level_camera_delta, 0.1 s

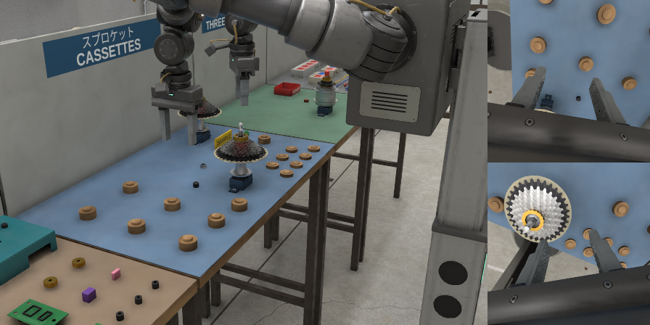R -7 414 1475, -1 100 0, -22 0 97, 53. L -150 430 1205, 0 100 0, -89 0 46, 60. Base. Camera 648, 0 38 93, 100 0 0

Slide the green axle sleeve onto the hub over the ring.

R501510559500484499500 L500500500
